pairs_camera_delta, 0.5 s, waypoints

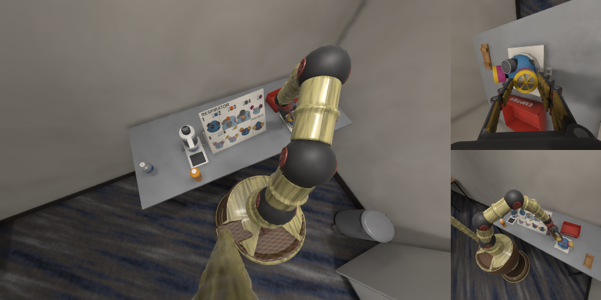R 442 -226 1008, 53 13 84, -76 52 40, 57. Base. Camera 937, 0 -41 -91

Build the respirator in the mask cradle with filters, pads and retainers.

position x=+2 y=+1 z=+2 rotation rx=-0.5 ry=+0.5 rz=+0.4 grip=+33 | base forward=+0 left=+1 turn_left=+0.0
